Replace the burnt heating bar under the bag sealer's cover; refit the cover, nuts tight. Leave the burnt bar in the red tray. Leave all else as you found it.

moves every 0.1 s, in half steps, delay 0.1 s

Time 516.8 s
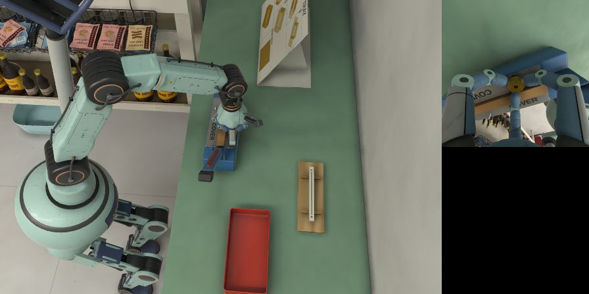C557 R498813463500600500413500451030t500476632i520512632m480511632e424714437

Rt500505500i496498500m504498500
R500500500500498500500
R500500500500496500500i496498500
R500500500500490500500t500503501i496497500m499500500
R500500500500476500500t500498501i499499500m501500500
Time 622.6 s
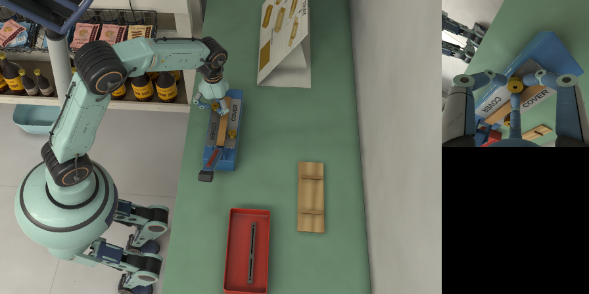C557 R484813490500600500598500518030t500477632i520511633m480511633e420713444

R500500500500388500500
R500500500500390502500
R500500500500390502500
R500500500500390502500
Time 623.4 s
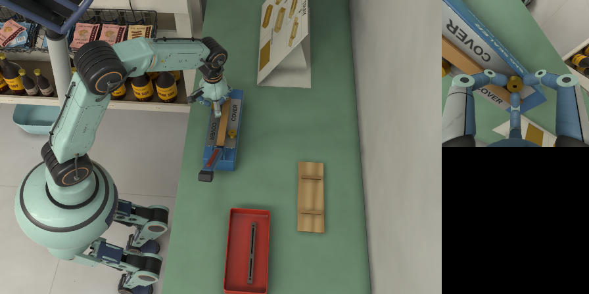C557 R484813490500600500472500596030t500477632i520511633m480511633e420713444

R500500500500388502500
R500500500500388500500
R500500500500388500500
R500500500500388500500
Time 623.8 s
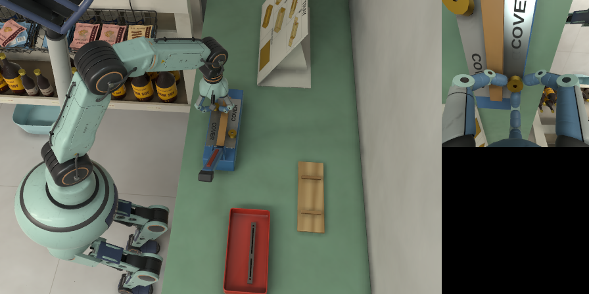C557 R484813490500600500410500544030t500477632i520511633m480511633e420713444

R500500500500390500500
R500498500500398500500
R500500500500434500500
R500500500
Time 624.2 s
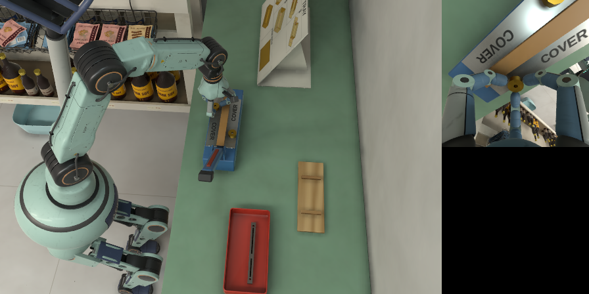C557 R484813490500600500407500464030t500477632i520511633m480511633e420713444

hold
hold
Rt500505500i495498500m504497500
R500502500500504500500
R500502500500510500500i495497500m505497500
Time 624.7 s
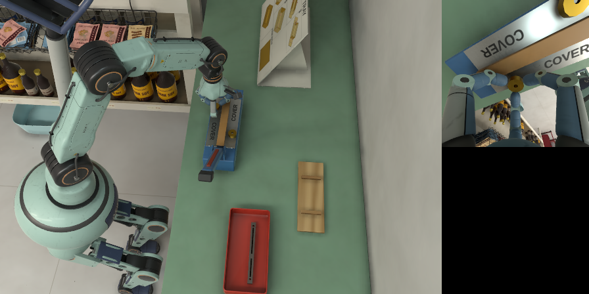C557 R484813490500600500411500455029t500478632i520511633m481511633e420713444

R500500500500522500500t500501501i500500499m505498500
R500500500500558500500t500500499i497498498m503499498
R502502500500594500500t500503498i493497496m505497496
R502502500500610500500t500504497i492496496m506495495
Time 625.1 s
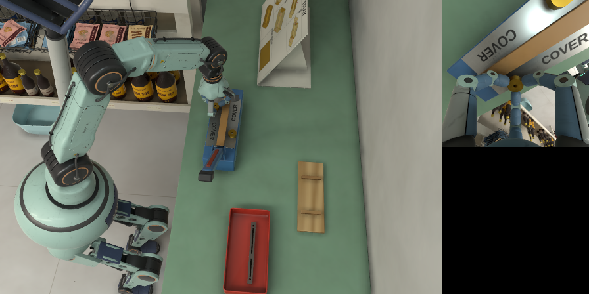C557 R484813490500600500403500476023t500480633i518510633m485510634e420713444

R502500500500612500500t500505497i492496495m506494495
R502500500500612498500t500505497i492495495m507494495
R500500500500612498500
R500500500500610500500m507494495
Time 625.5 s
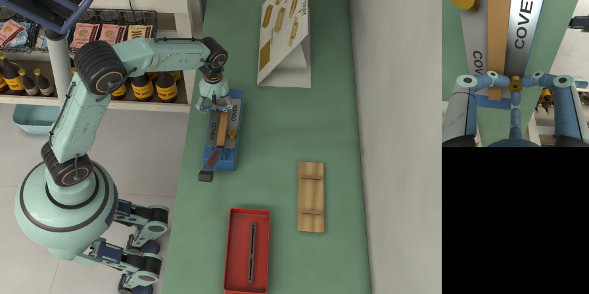C557 R484813490500600500417500556021t500481632i516509632m485509632e420713444

R500500500500610500500
R500500500500612500500
R500500500500614500500
R500500500500612500500
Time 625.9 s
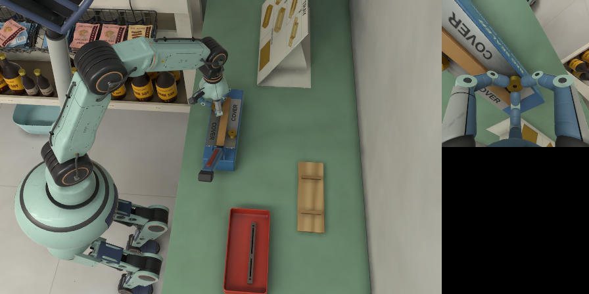C557 R484813490500600500485500599021t500481632i516509632m485509632e420713444

R500500500500612498500
R498500500500612498500
R498500500500612498500
R498500500500612500500
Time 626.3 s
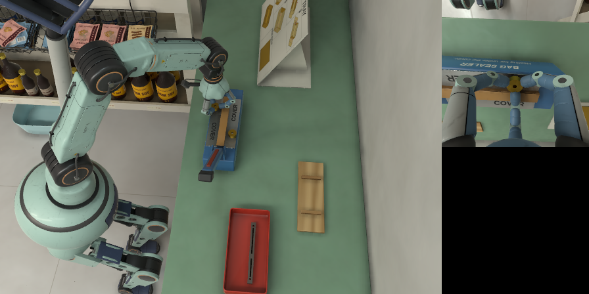C557 R484813490500600500563500577021t500481632i516509632m485509632e420713444

R498500500500612500500t500506497m507494495
R498500502500612500500
R498500502500612498500
R498500502500612498500
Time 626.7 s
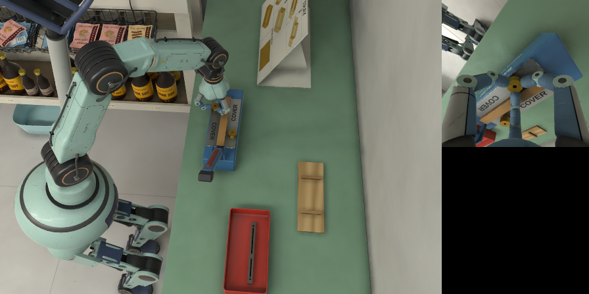C557 R484813489500600500600500504021t500481632i515509632m484509632e421714444

R498500502500614498500
R500500502500612500500
R499500504500612500500
R499500504500610498500i494494496m507493494
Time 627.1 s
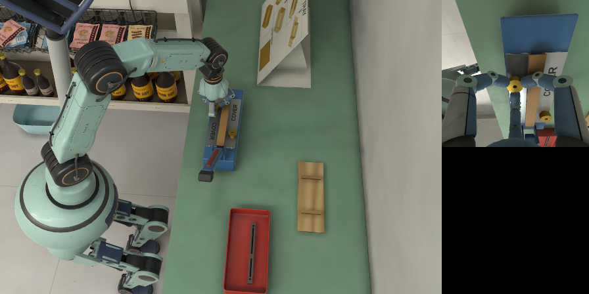C557 R484813489500600500570500429021t500481632i515510632m484509632e420713444

R499500504500612498500
R499500504500614498500
R499500504500612500500
R501500504500612500500
